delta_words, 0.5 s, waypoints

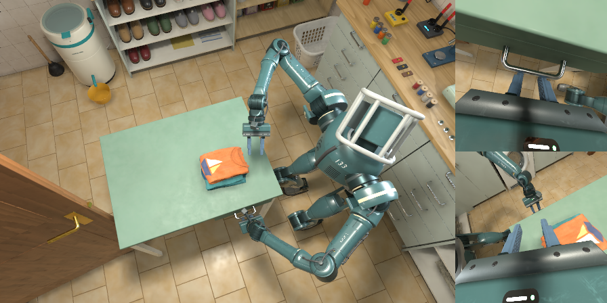R 120 1133 494, 0 66 -75, -100 -2 -1, 40. L 98 1462 279, -16 87 46, 94 0 34, 29. Base. Camera 2184, 0 92 40, 100 0 0

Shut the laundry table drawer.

R right 3 up 4 away 12 cw 1 open 9 L right 7 up 3 near 19 tipaway 1 cw 1 open 3 B500499499
